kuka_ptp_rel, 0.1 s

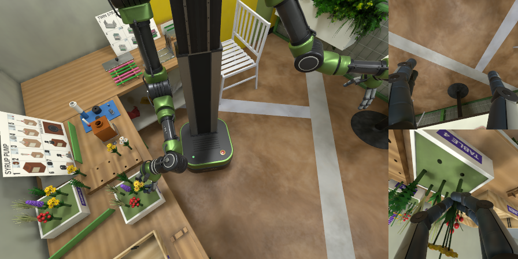R joints -6 8 82 -63 -101 -51, 544 -341 155, 30 -49 -82, 53 80 -29, 0, tips 0 -9 146, 12 4 146, -12 12 147. L joints 65 31 64 -38 -110 -74, 253 741 190, 0 0 -100, -100 0 0, 126, tips 0 75 145, 12 -74 147, -12 -74 147. Torso joints 799. Base. Camera 751 -83 942, -51 0 -86, 13 99 -8

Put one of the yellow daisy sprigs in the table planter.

R: PTP_REL {A1 0.04, A2 0.00, A3 -0.21, A4 0.03, A5 0.13, A6 0.17}
